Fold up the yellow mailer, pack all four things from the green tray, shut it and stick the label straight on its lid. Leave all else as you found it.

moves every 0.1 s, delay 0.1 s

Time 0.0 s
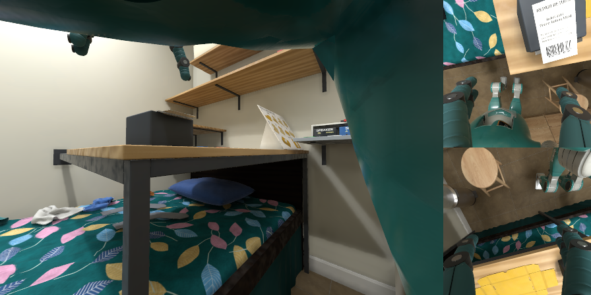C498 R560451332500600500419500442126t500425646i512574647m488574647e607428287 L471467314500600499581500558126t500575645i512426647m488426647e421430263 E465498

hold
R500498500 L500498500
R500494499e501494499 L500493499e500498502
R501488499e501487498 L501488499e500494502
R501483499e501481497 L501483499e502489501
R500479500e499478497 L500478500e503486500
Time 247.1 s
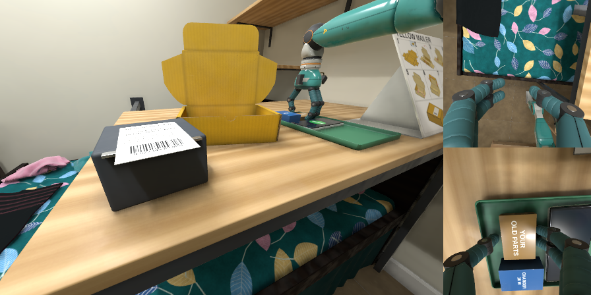C524 R576533394500600500541500409059t500462645i512538647m488538647e594474322 L395504268492598516590500544039t500529645i512472646m488472646e377445187 E474524

Rt500505500i500495500m500495500
Rt500499500i500495500m500495500
Rt500506499i500495499m500495499
Rt500513497i500491498m500491498
Rt500520495i500487497m500487497
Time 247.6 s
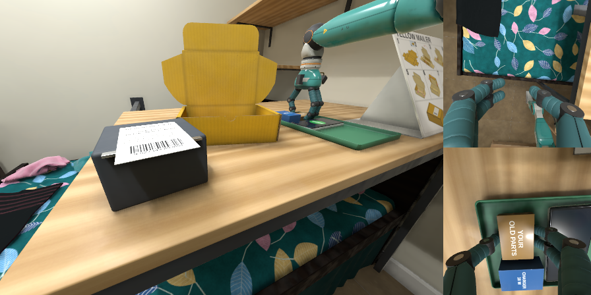C524 R576533394500600500541500409051t500466645i512534647m488534647e594474322 L395504268492598516590500544039t500529645i512472646m488472646e377445187 E474524

hold
R500501500t500519495i500486497m500486497
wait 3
R500500500
R500495501
R500487501
R500473500
R500465500
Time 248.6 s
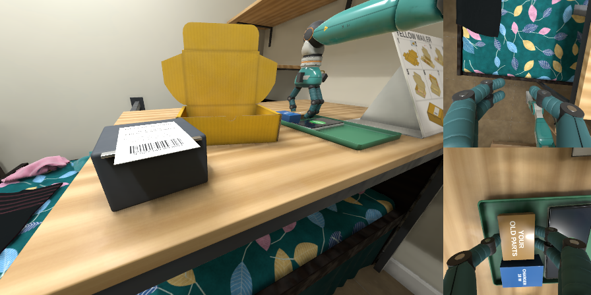C524 R576531394500600500541500409049t500467645i512533646m488533646e594472322 L395504268492598516590500544039t500529645i512472646m488472646e377445187 E474524

R500476500
R500493500
hold
hold
R497495494500508500500
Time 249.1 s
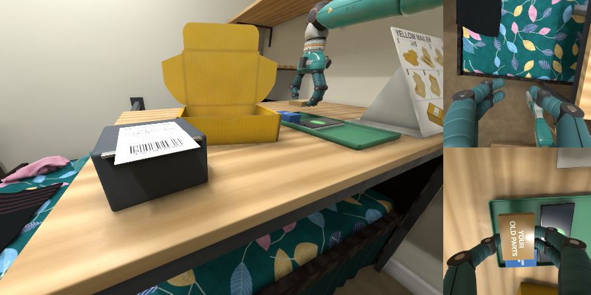C524 R576521394500600500541500409049t500467645i512533646m488533646e594468322 L395504268492598516590500544039t500529645i512472646m488472646e377445187 E474524

R495490488500516500500
R495488485500519500500
R494489485500519500500
R493489485500519500500
R493488484499519500500
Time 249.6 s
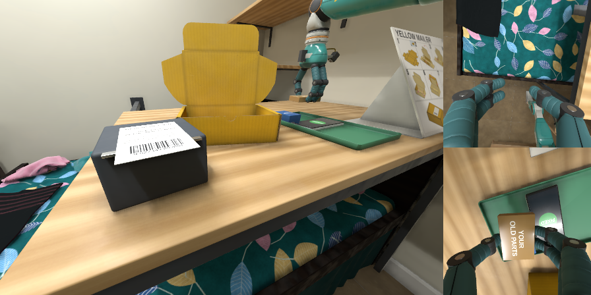C524 R573517388500600501515501401049t500467645i512533646m488533646e600466319 L395504268492598516590500544039t500529645i512472646m488472646e377445187 E474524

R492489481499519500500
R491490478500519500500
R489492473500519500500
R486493468499519501500
R484494465499519501500
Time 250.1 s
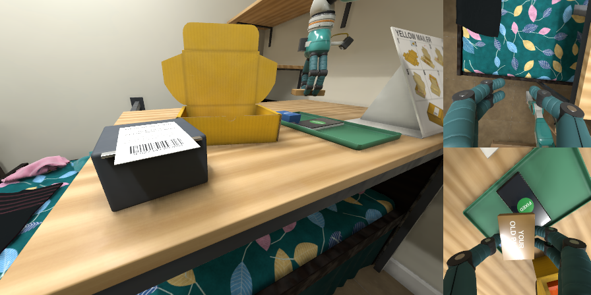C524 R569511377501600501479501402049t500467645i512533646m488533646e607461313 L395504268492598516590500544039t500529645i512472646m488472646e377445187 E474524

R482495464500519500500
R478495467500518500500e506489492
R474495471499519501500
R469496478499519501500
R464497484499519500500
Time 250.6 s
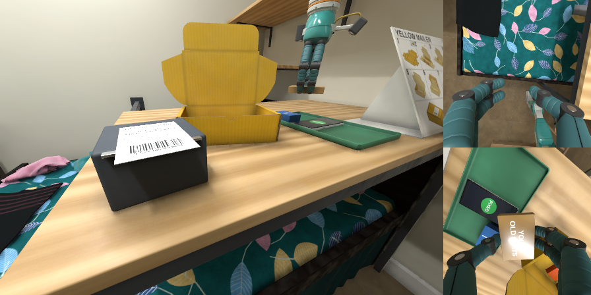C524 R557508358500600501446501416049t500467645i512533646m488533646e613456308 L395504268492598516590500544039t500529645i512472646m488472646e377445187 E474524

R459497490499519500500
R455498495499519500500
R453498498500519500500
R452498498500519500500
R452498498500519500500
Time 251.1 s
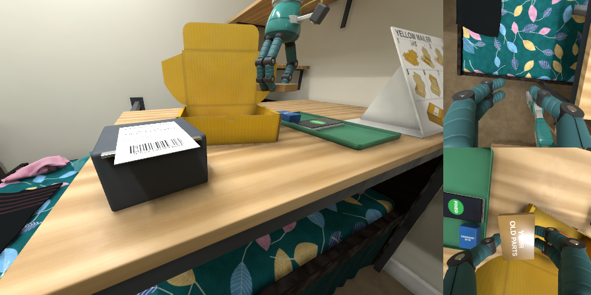C524 R534506353500600500419500441049t500467645i512533646m488533646e599461319 L395504268492598516590500544039t500529645i512472646m488472646e377445187 E474524

R452498499500518500500
R452498499500518500500
R453500499501519501500
R458510498501517501500
R465521499500514500500
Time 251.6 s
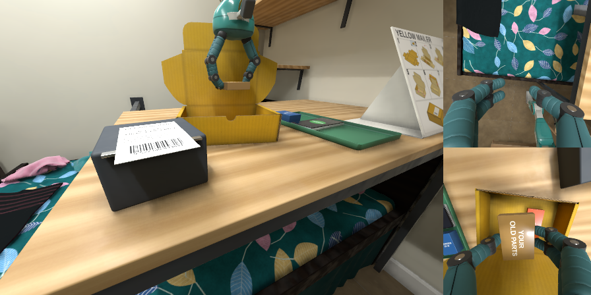C524 R508506352500600500404500473049t500467645i512533646m488533646e576464328 L395504268492598516590500544039t500529645i512472646m488472646e377445187 E474524

R478532499500509500500
R491538500
R499535500e503513500
R501528499
R501520500
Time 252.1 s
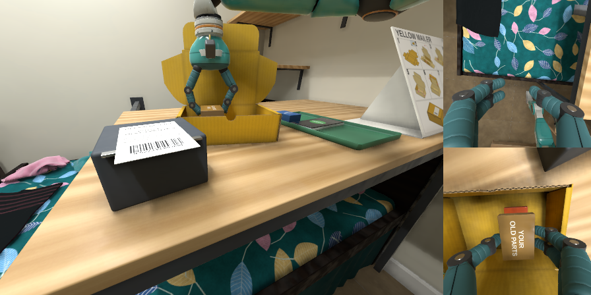C524 R497522352500600500401500487049t500467645i512533646m488533646e567471329 L395504268492598516590500544039t500529645i512472646m488472646e377445187 E474524

R500514500
R500508500
hold
hold
R500501500t500514497i500489498m500489498
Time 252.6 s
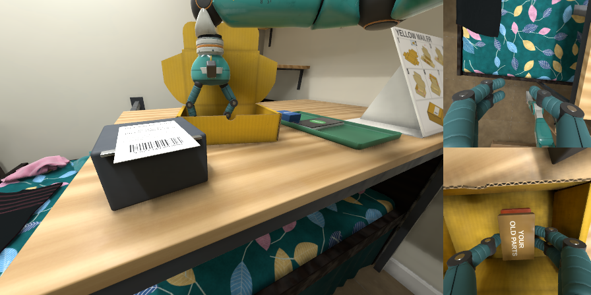C524 R497529352500600500401500487049t500467645i512533646m488533646e568474329 L395504268492598516590500544039t500529645i512472646m488472646e377445187 E474524

Rt500505500i500496500m500496500
R500501500t500499500i500501500m500501500
R500499500t500498500i500502500m500502500
R500493500t500497500i500503500m500503500
R500483500t500497500i500504500m500504500
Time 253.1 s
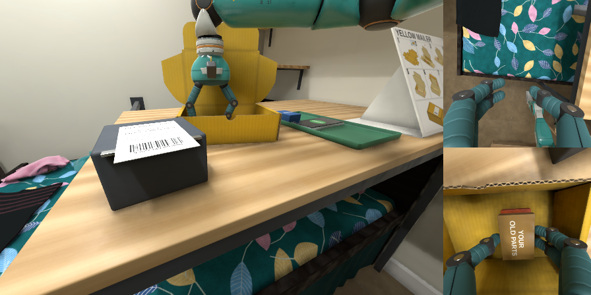C524 R497529352500600500401500487054t500465645i512535647m488535647e568474329 L395504268492598516590500544039t500529645i512472646m488472646e377445187 E474524

R500471500t500494500i500505500m500505500
R500462500
R500457500
R500460500
R500475501
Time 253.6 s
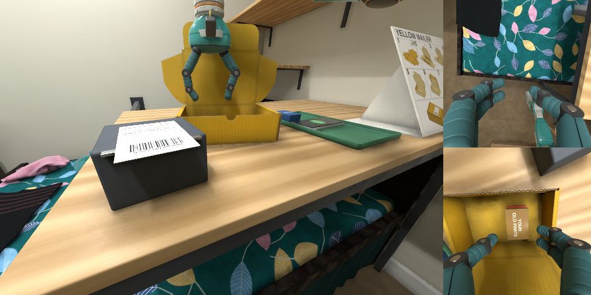C524 R497510352500600500401500487064t500459645i512540647m488540647e567467329 L395504268492598516590500544039t500529645i512472646m488472646e377445187 E474524

hold
hold
hold
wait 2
R523501501500499500500t500505500i500495500m500495500
R547501503500497500500
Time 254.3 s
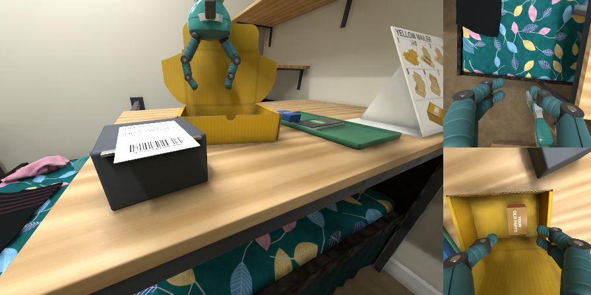C524 R497506352500600500401500487065t500459645i512540647m488540646e567464329 L395504268492598516590500544039t500529645i512472646m488472646e377445187 E474524

R556500503500497500500t500505500i500495500m500495500
R555500503500497500500t500508499i500494499m500494499
R555501503500496500500t500501500i500499500m500499500
R554501503499496500500
R555501504499497500500
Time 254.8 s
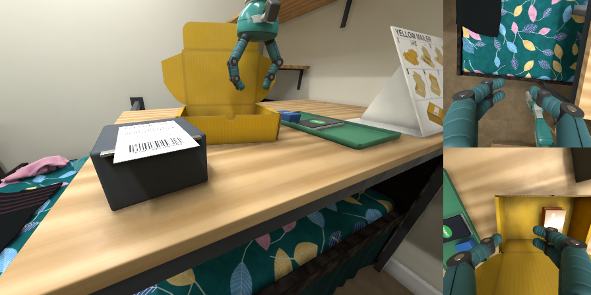C524 R526506353500600501402500481050t500467645i512533646m488533646e593462322 L395504268492598516590500544039t500529645i512472646m488472646e377445187 E474524

R555501504500497499500t500499500
R554501504500496499500
R553501506500496500500
R546504517500495500500
R536508530500494500500
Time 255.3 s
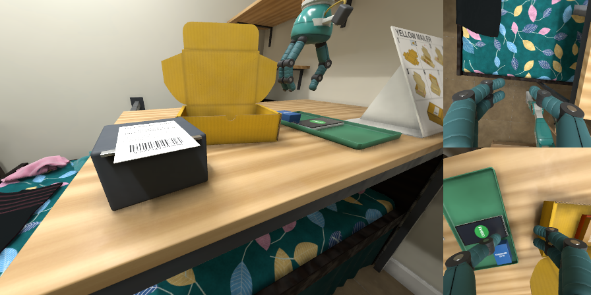C524 R556507356500600500403500474053t500464645i512535647m488535646e613456308 L395504268492598516590500544039t500529645i512472646m488472646e377445187 E474524

R516512542500494499500e485509515
R497513550500494499500
R486512552500494499500
R484513548501495499500
R489507529
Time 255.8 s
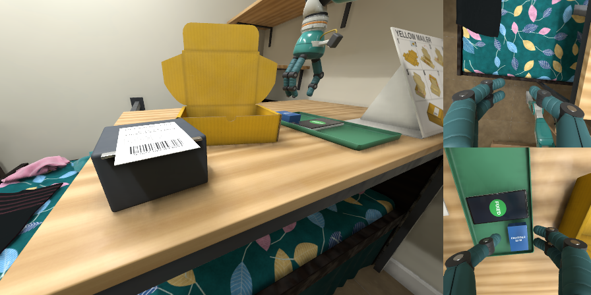C524 R563513379500600499407499463053t500464645i512535647m488535646e603463317 L395504268492598516590500544039t500529645i512472646m488472646e377445187 E474524

R495501509501499500500
R499499501
hold
R499503500t500496500i500504500m500504500
R497515499
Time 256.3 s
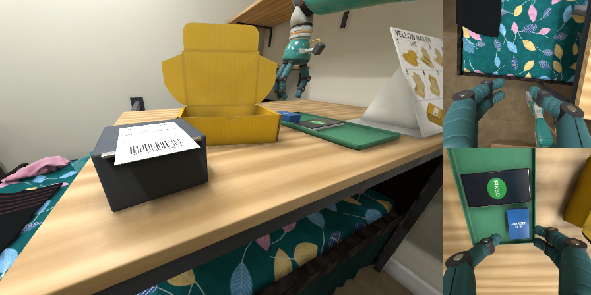C524 R560515386500600500408500461053t500464645i512535647m488535646e595465321 L395504268492598516590500544039t500529645i512472646m488472646e377445187 E474524

R497528498
R497529498500499500500
R498523498
R499518499
R500514500
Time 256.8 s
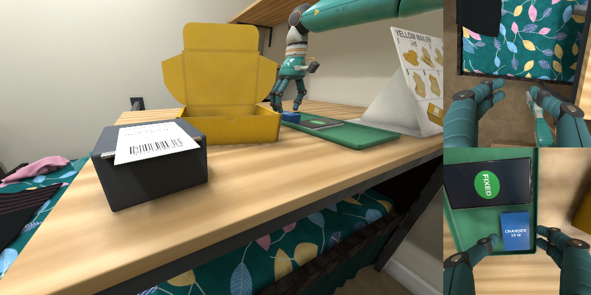C524 R559527385500600500408500460061t500461645i512538646m488538646e596470321 L395504268492598516590500544039t500529645i512472646m488472646e377445187 E474524

R501508500
hold
R500501500
hold
Rt500504500i500496500m500496500
Rt500505500i500495500m500495500
Rt500505500
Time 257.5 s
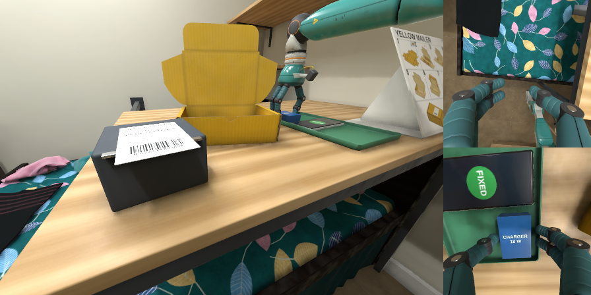C524 R559531386500600500408500460060t500461645i512538646m488538646e596471321 L395504268492598516590500544039t500529645i512472646m488472646e377445187 E474524

Rt500505500i500495500m500495500
Rt500505500i500495500m500495500
Rt500505500i500495500m500495500
Rt500499500i500499500m500500501
Rt500507498i500496499m500496499
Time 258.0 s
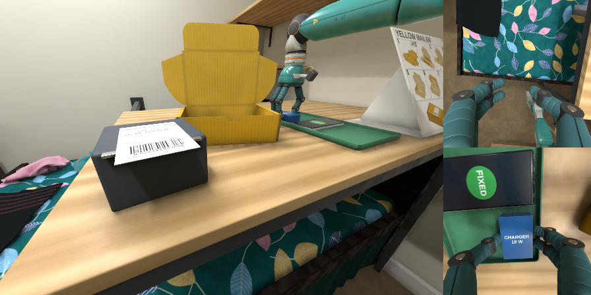C524 R559531385500600500408500460048t500467646i512532647m488532647e596471321 L395504268492598516590500544039t500529645i512472646m488472646e377445187 E474524

Rt500514497i500491498m500491498
Rt500519495i500487497m500486497
Ri500487497
Rt500518495i500485497m500485497
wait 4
R500498500
R500493500
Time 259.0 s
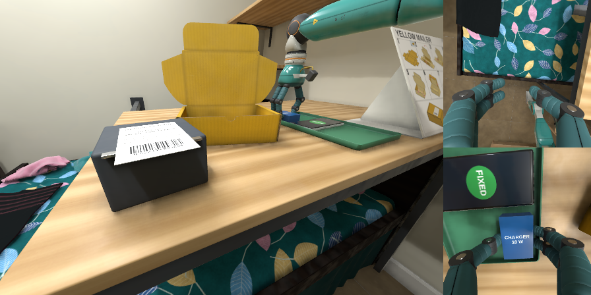C524 R559531385500600500408500460045t500469645i512531646m488531647e596471321 L395504268492598516590500544039t500529645i512472646m488472646e377445187 E474524

R500486500
R500474500
R500466500
R500476500
R500492500
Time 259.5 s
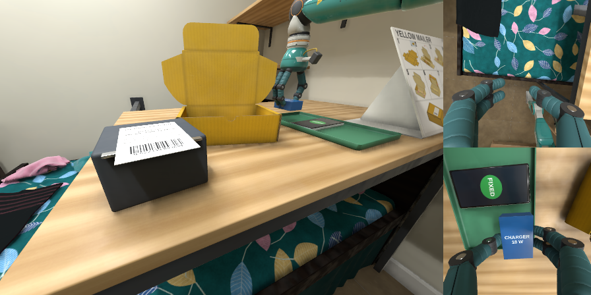C524 R559519386500600500408500460045t500469645i512531646m488531647e596467321 L395504268492598516590500544039t500529645i512472646m488472646e377445187 E474524

hold
hold
R507488483500504500500
R514477465500508500500
R519478456500509500500
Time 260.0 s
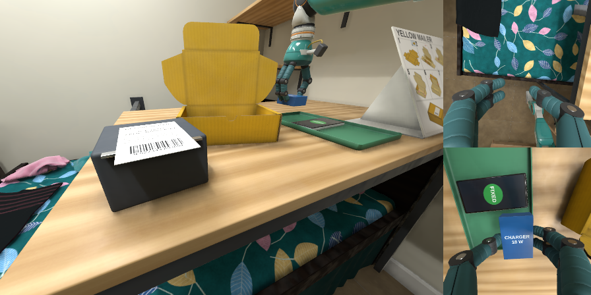C524 R561515380500600500407500464045t500469645i512531646m488531647e599465319 L395504268492598516590500544039t500529645i512472646m488472646e377445187 E474524

R518485453499507500500
R508489454499506500500
R493491458499506500500
R473493472499505500500
R457496488499504500500
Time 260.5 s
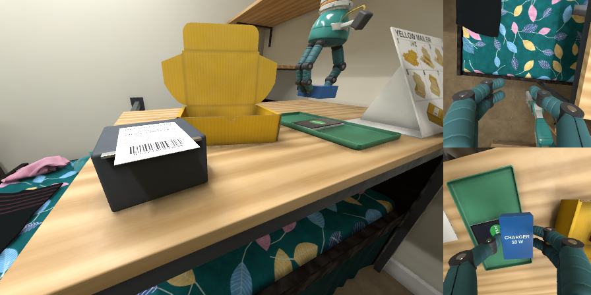C524 R564507357501600501403501476045t500469645i512531646m488531647e616455305 L395504268492598516590500544039t500529645i512472646m488472646e377445187 E474524

R449497497499504500500e473512528
R447497499500504500500e467510528
R448497499500503501500e465510526
R448498499500503501500e463511524
R449499499500503500500e460509522
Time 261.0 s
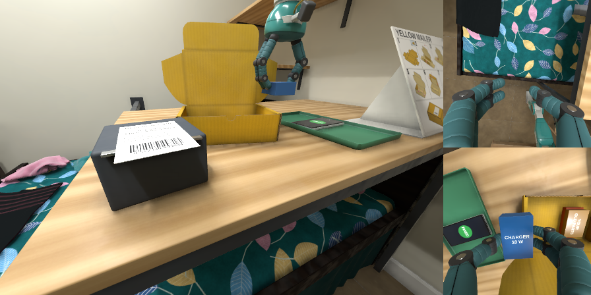C524 R535506355500600500401500483045t500469645i512531646m488531647e601460317 L395504268492598516590500544039t500529645i512472646m488472646e377445188 E474524

R452504499500503500500e462508518
R462516499e469510513
R475528500500502500500e482513507
R488536500
R496538500
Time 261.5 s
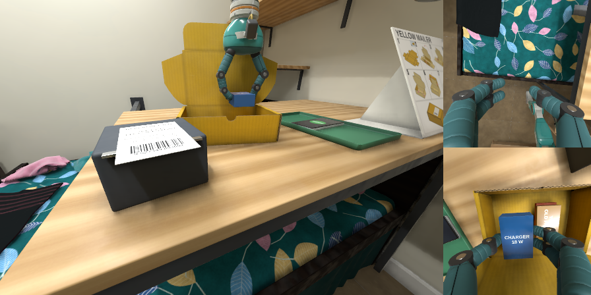C524 R515514355501600500401501488045t500469645i512531646m488531647e583466326 L395504268492598516590500544039t500529645i512472646m488472646e377445187 E474524

R500532500
R501525499
R500518499
R500513500
R500507500
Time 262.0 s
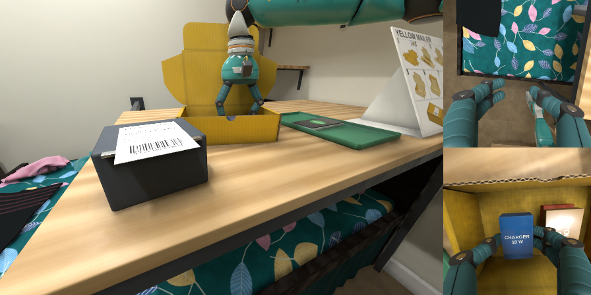C524 R515528355501600500401500488045t500469645i512531646m488531647e583473326 L395504268492598516590500544039t500529645i512472646m488472646e377445187 E474524

hold
hold
R500501500t500513497i500489498m500489498
R500502500t500505499i500496499m500496499
Rt500499500i500501500m500501500
R500499500t500498500i500502500m500502500
